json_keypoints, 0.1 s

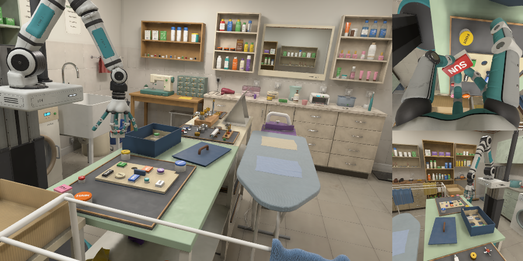R 404 140 155, 0 -7 -100, 68 -73 5, 29, tips 0 -22 145, 90 -29 145, 13 19 145, -13 18 145, -100 -32 140. Base. Camera 1086 -906 519, -27 92 -27, 95 30 7
{"arm": {"points": [404.0, 148.9, 274.8, 387.8, 158.1, 153.8, 420.7, 122.4, 156.4], "thumb": [0.0, -22.3, 145.3], "index": [89.9, -29.0, 144.7], "middle": [12.6, 18.6, 145.1], "ring": [-12.6, 18.4, 145.4], "little": [-99.9, -32.2, 140.1]}, "base": [0.0, 0.0, 0.000]}

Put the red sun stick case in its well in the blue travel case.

{"arm": {"points": [404.1, 194.7, 277.5, 394.1, 199.3, 156.8, 413.1, 170.9, 159.0], "thumb": [0.0, -9.9, 139.1], "index": [89.9, -29.1, 144.6], "middle": [8.4, 8.8, 140.2], "ring": [-8.4, 7.6, 140.4], "little": [-100.2, -32.3, 140.0]}}
